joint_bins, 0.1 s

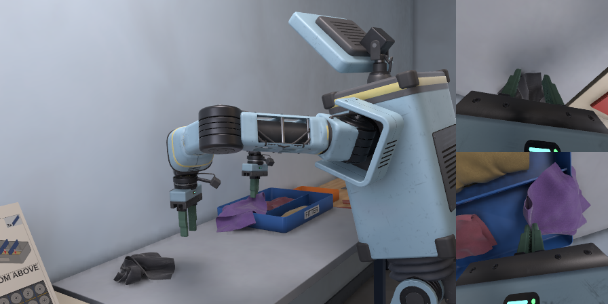R joints 93 22 -86 56 -90 80 -145, 608 -172 99, -1 16 -99, 3 99 16, 3. L joints 123 62 -125 102 -84 72 -127, 452 381 134, 0 0 -100, -29 96 0, 45. Torso joints 495. Base. Camera -456 1357 534, 61 -78 -14, -79 -61 -5

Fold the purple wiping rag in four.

125 134 130 127 130 125 121 10 128 128 128 128 128 128 128 103 128 128 128 128
